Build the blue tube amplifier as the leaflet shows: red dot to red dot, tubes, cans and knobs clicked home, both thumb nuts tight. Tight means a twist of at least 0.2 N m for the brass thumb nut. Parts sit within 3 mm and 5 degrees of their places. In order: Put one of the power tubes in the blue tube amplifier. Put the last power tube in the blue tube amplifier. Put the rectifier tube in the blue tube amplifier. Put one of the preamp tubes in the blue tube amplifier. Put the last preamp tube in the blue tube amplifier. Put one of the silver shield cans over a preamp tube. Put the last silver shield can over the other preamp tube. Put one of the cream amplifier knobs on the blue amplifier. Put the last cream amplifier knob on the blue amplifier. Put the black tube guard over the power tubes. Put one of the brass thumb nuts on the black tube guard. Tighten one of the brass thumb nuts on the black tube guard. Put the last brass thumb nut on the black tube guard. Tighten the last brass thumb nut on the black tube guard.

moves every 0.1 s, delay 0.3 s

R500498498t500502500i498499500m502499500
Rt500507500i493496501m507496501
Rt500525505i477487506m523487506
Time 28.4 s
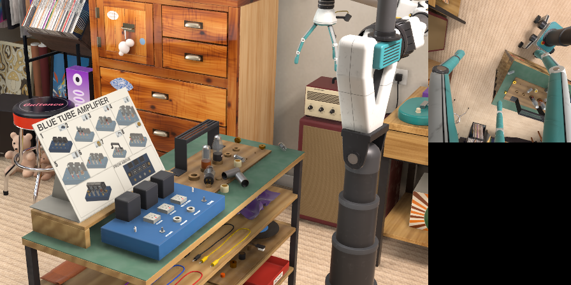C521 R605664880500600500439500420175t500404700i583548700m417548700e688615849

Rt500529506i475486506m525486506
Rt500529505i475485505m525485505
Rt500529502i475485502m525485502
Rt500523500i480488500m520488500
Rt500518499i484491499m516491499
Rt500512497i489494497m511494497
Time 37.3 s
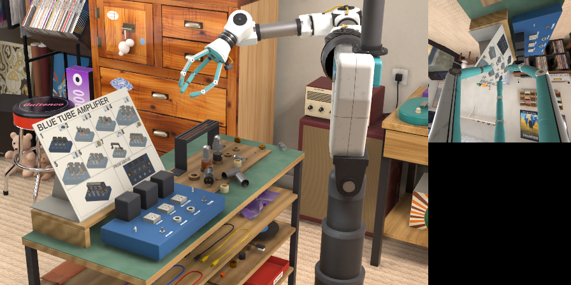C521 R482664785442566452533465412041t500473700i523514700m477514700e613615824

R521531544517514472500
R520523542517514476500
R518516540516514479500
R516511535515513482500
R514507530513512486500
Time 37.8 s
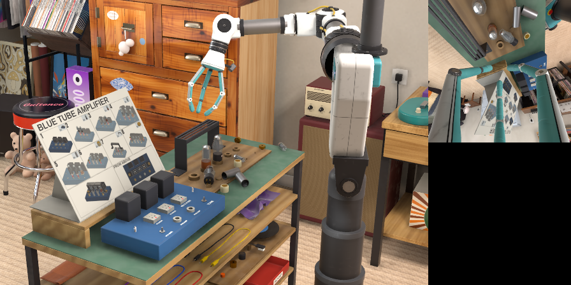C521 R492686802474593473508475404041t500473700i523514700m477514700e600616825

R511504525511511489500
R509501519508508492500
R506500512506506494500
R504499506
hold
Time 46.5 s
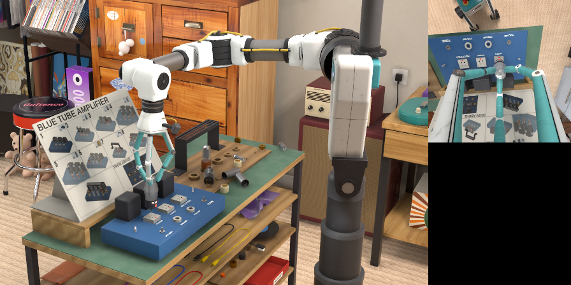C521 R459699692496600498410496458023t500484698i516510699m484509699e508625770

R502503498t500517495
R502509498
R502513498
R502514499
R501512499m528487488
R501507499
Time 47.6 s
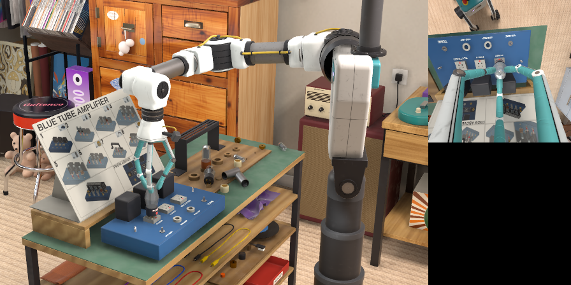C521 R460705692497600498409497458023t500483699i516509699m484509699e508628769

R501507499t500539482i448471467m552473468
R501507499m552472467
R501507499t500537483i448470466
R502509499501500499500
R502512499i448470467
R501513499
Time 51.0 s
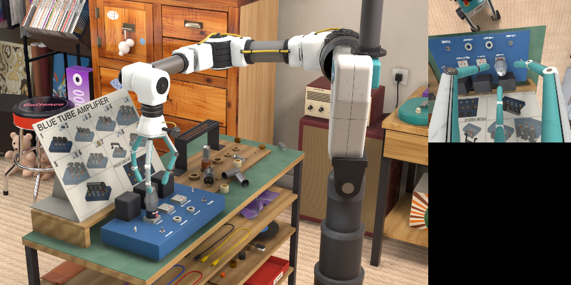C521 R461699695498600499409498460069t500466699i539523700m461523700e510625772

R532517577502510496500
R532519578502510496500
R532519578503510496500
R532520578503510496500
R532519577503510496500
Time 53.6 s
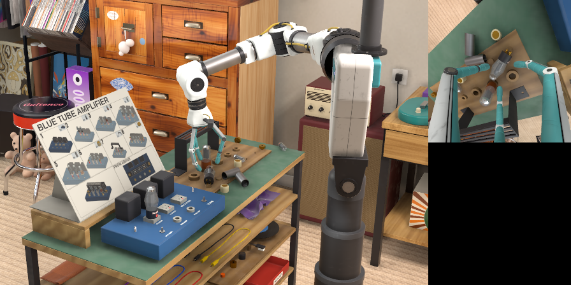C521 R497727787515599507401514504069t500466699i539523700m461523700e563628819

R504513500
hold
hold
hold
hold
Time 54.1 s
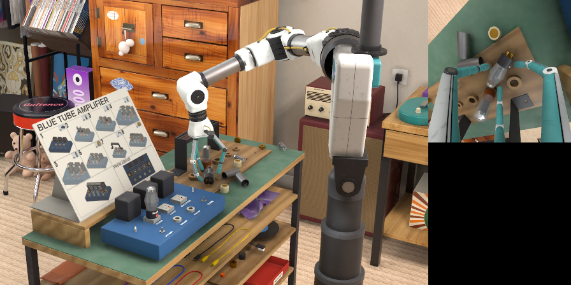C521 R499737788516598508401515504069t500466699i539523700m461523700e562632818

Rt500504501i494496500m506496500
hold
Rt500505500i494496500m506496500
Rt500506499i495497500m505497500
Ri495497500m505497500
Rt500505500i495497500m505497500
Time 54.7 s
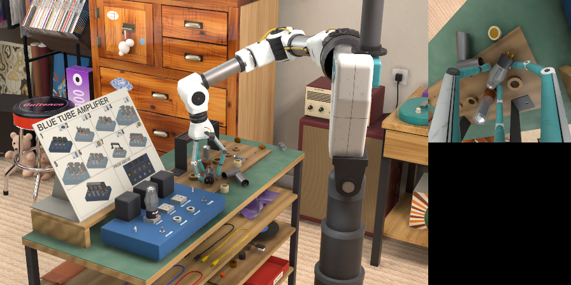C521 R499737788516598508401515504059t500470700i534519700m466519700e562632818

Rt500505500i494496500m505496500
Rt500506500i496497500
Rt500508499i498497500
Rt500508498i500498499m503496499
Rt500507498m502496499
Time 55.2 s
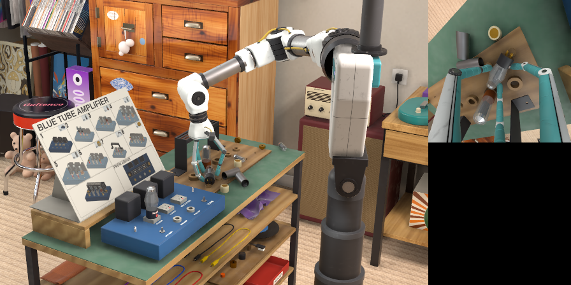C521 R499737788516598508401515504051t500473700i529517700m470518700e562632818

hold
hold
hold
R500488498501507501500
R499479497501515502500
R499473490503530503500
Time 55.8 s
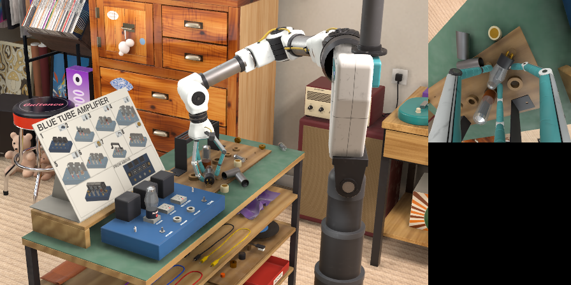C521 R499737788516598508401515504051t500474700i529518700m470519700e562632818

R501475482504543504500
R502486468505554505500
R503498457505560505500e493503497
R503507449505563505500
R503511446505564505500
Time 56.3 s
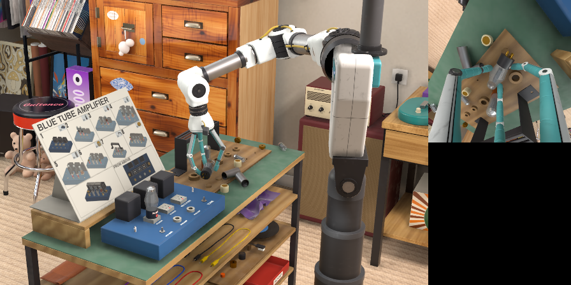C521 R498730785514599506408511537052t500474700i529518700m470519700e563630819

R504513446504563504500
R504513449503559503500
R503515462502547502500
R503516476501532502500
R502512489501518501500
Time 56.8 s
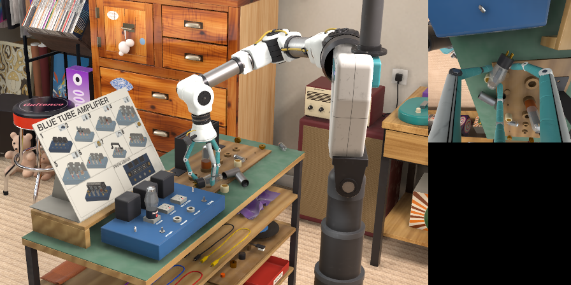C521 R499734763510599501474501597052t500474700i529518700m470519700e557634816

hold
hold
R501500498
hold
hold
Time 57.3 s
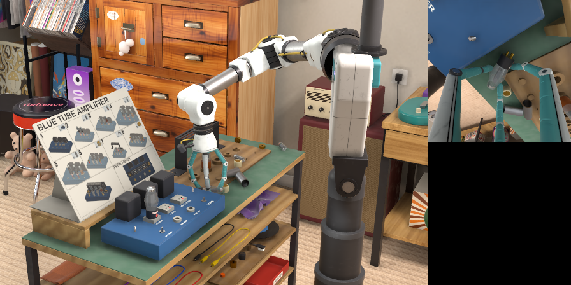C521 R500738757509600500503500600052t500474700i529518700m470519700e555637814

Rt500495500i506504500m494503500
Ri507504501m493504501
Ri508504501m493504501
Rt500495500i506503500m495503500
Ri503501499m498501499
Ri501500499m499500499
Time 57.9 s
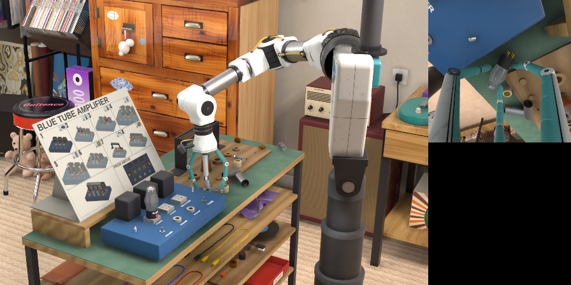C521 R500739757509600500503500600064t500470700i536522700m463522701e555638814

Rm500499499
Rt500501500
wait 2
Rt500491501i494496500m506496500
Rt500491501
Rt500491501i494496500m506496500
Rt500491501i495497500m506497500
Rt500491501i495497500m506497500
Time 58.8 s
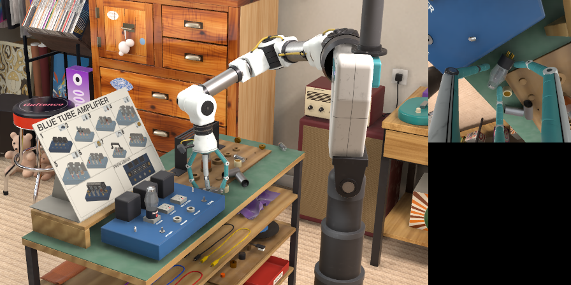C521 R500739757509600500503500600068t500462701i536521700m464521700e555638814

Rt500491500i495497500m506497500
Rt500491500i495497500m505497500
Rt500491500m503498500
Rt500491500
Rt500491500
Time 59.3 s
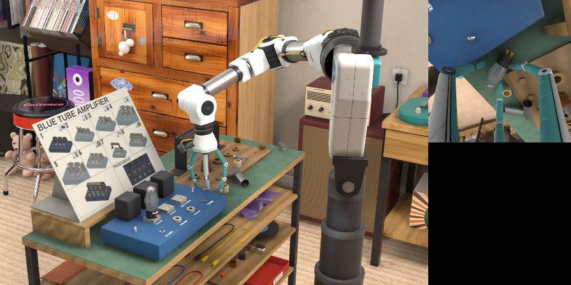C521 R500739757509600500503500600062t500453702i529517700m472516700e555638814

Rt500491500
hold
Rt500491500
hold
R500496495t500491500
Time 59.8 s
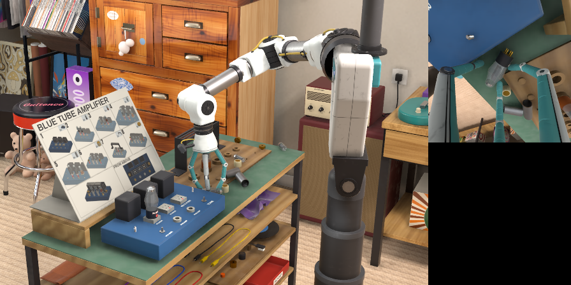C521 R500739758509600499503500600059t500450702i525515700m475514700e555638814

R499487495
R498475495501502500500t500491500
R497469496502509501500t500491500
R498468497502520501500t500491500
R500473497503535502500t500491500
R502478497504548503500e511491507
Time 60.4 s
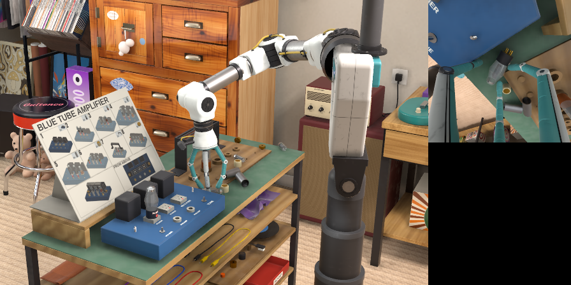C521 R500734757509600500505500600062t500446703i525515700m475514700e555636815

R507483496504557504500e513491507
R510487496504562504500t500491500
R515490497503564503500t500491499
R517491497502563503500t500491499
R517494498502561503500t500491499
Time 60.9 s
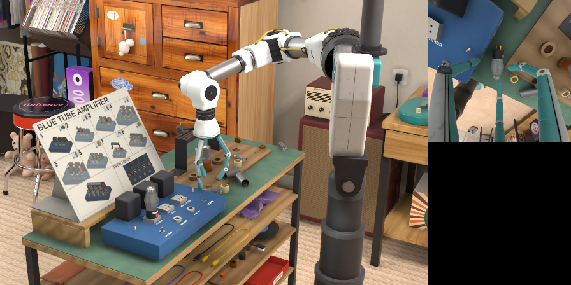C521 R500726757506600500554497584067t500438703i525515700m475514700e558633816

R514497497502556503500t500494500
R509504498501544502500t500495500
R505509498500529502500t500496500
R503509499500516501500t500496500
R502506499t500496500
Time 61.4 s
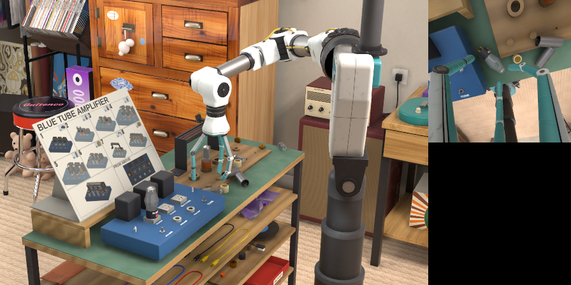C521 R506724756501600500599499511076t500425702i525515700m475514700e565633819

Rt500496500
Rt500496500
Rt500496500
Rt500496500
Rt500495499
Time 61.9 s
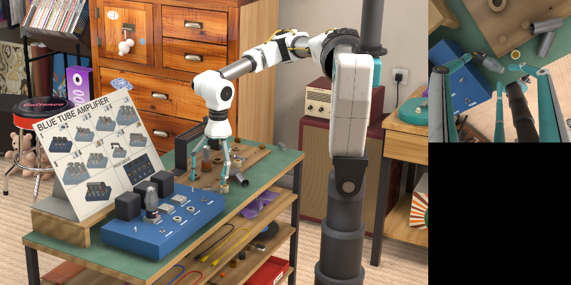C521 R506727756500600500600500497081t500417702i525515700m475514700e565634819

Rt500495499
Rt500495499
hold
Rt500497500
Rt500497500
Rt500496500
Rt500496499
Rt500497499
hold
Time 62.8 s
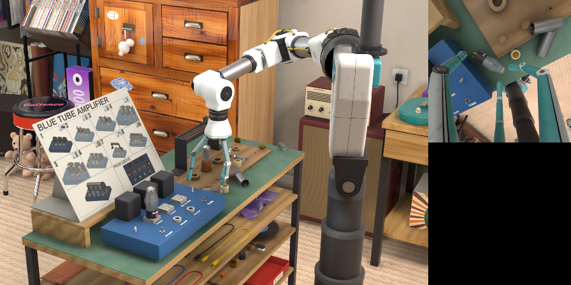C521 R506727756500600500600500497089t500405700i525515700m475514700e565634819

hold
R499508497500499500500
R498518496
R498526495500498500500
R498528496
R500526498
R500523499
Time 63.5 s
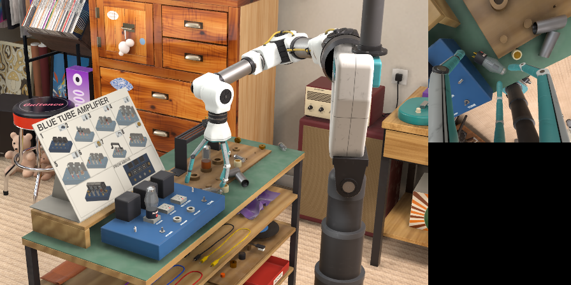C521 R506730756500600500600500498090t500404700i525515700m475514700e565635819

R501516499
hold
hold
hold
hold
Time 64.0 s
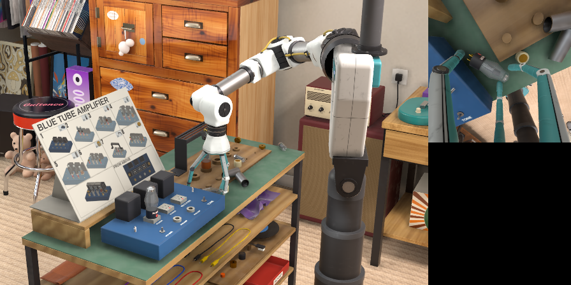C521 R505740755500600500600500499090t500404700i525515700m475514700e563639817

Ri492495500m508496500
hold
hold
hold
Ri497499500m502498500
Ri496499499m503498499
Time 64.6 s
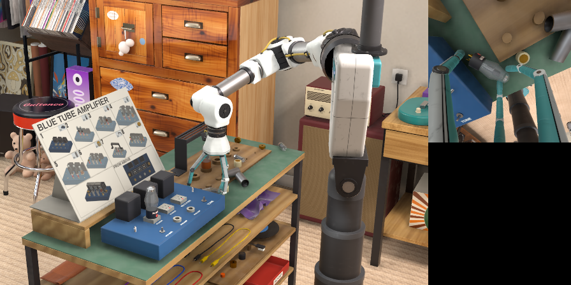C521 R505740755500600500600500499080t500404700i519511700m482511700e563639817

Ri495498499m504497499
Ri495499498m505498498
Ri494499498m506498498
Rm507499498
hold
hold
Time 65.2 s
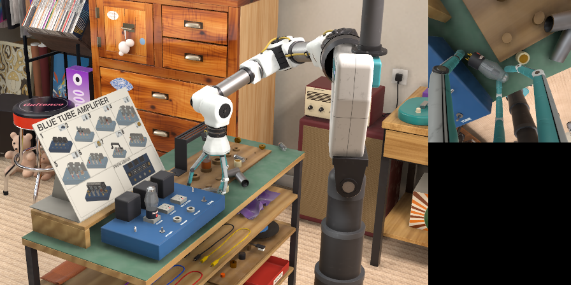C521 R505740755500600500600500499078t500404700i517509699m482509700e563639817

R500496499501500500500
R500493499e499494501
R498488499
R496484499
R494481499
R492479499
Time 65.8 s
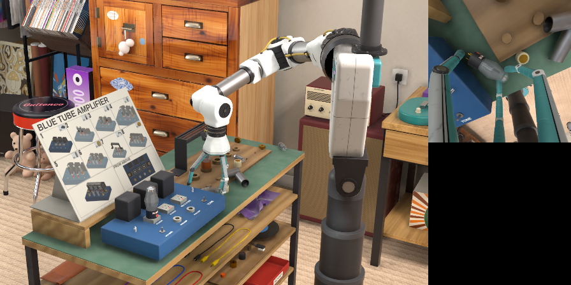C521 R505739755500600500600500499077t500404700i517509699m483509699e562638817

R489478499
R487477499
R485479498
R483480499
R481482498i504501501m496502501
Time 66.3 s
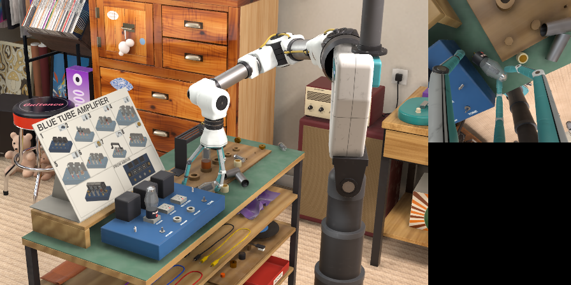C521 R502732755500600500600500499077t500404700i517509699m484509699e561636817

R481484498500500500500t500497499
R483488499t500499499m495501501
R486490499
R491494499t500501500
hold
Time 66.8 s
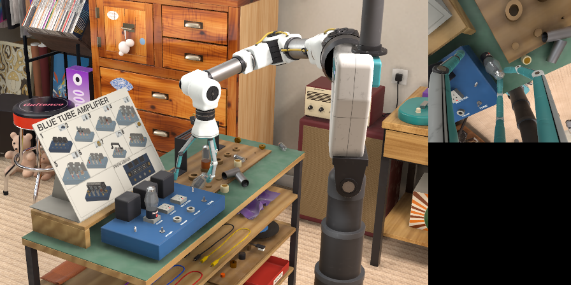C521 R496726755500600500600500499076t500404700i516510699m485510699e557635816

hold
R500498499
hold
hold
Rt500503500
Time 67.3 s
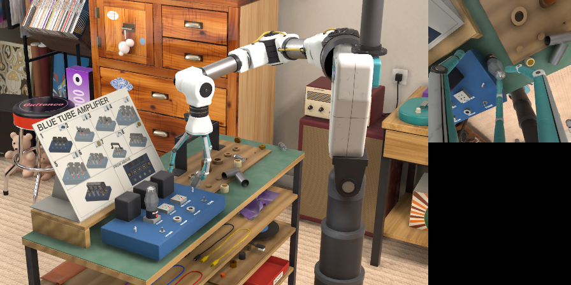C521 R492723755500600500600500499078t500404699i517510699m483510699e555634815

Rt500515504
hold
Rt500515503
Rt500515503
Rt500515502
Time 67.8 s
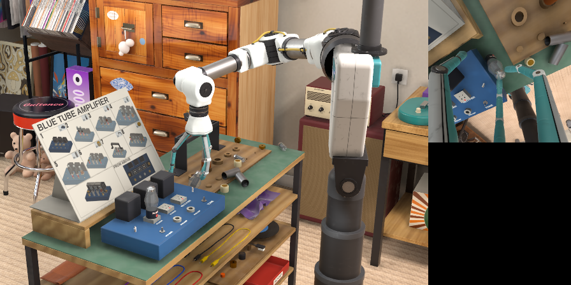C521 R491723756500600500600500498070t500416702i517510699m483510699e555634815

Rt500515502
Rt500515501
Rt500515501
Rt500514500
Rt500510499
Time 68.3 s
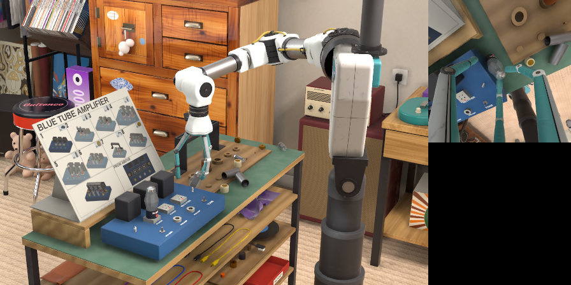C521 R492723756500600500600500498055t500439706i517510699m483510699e555634815

Rt500508499
Rt500507498
Rt500506498
Rt500506498
Rt500506498
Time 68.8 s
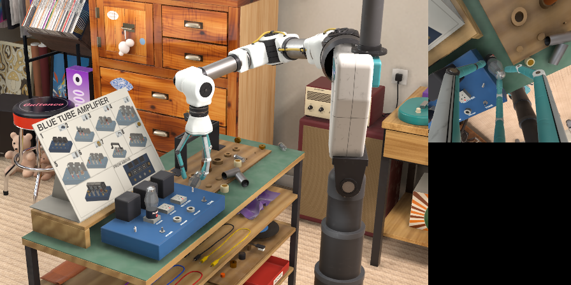C521 R492723756500600500600500498044t500455705i517510699m483510699e555634815

Rt500507498
Rt500506498
Rt500506498
hold
hold
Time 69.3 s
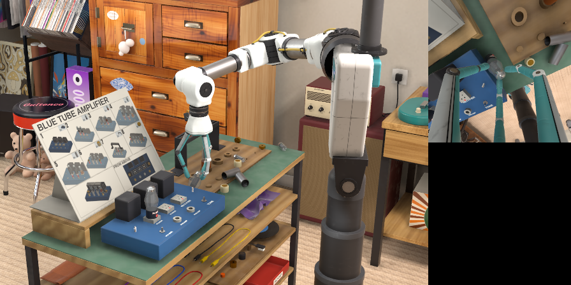C521 R492723756500600500600500498036t500466701i517510699m483510699e555634815

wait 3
R497498499
R494496499
R490495499
R489495499
R489496498
R489496499
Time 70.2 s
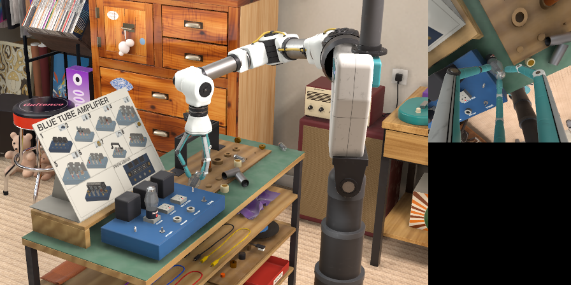C521 R491723756500600500600500498033t500471700i517510699m483510699e554634814

R490497499
R492497499
R494498499
R495498499
hold
